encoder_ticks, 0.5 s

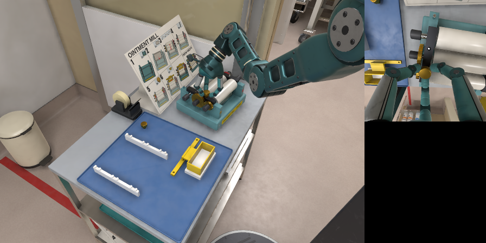R joints 10 35 63 45 -105 82, 562 7 159, 4 8 -100, 12 -99 -7, 26, tips 0 -20 153, 19 11 153, -19 11 153. Torso joints 829. Base. Camera -151 412 825, 64 -27 -72, -39 -92 0
2158,2443,2765,2557,853,2976,26,0,-20,153,19,11,153,-19,11,153,829,0,0,2048

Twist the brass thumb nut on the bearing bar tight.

2128,2288,3030,2391,1204,3647,30,0,-27,153,22,13,153,-22,12,152,829,0,0,2048
